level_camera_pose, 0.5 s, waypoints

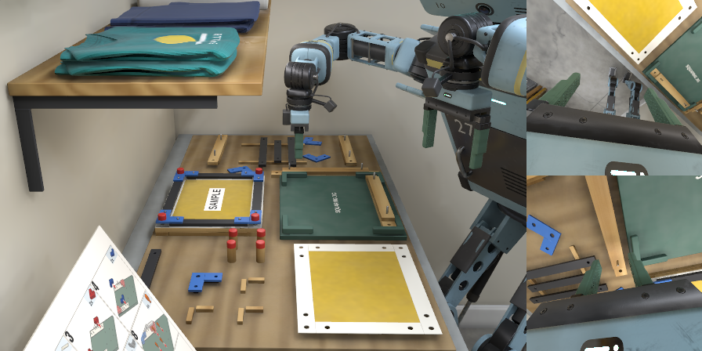R 93 568 1520, -1 100 -1, -3 -1 -100, 46. L 339 379 1007, 0 100 0, -45 0 89, 110. Base. Camera 655, 0 39 92, 100 1 0
R523642630499600499497499400046 L585595502500600500455500589110 B500500500

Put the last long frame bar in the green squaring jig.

R522650630499600500498500400039
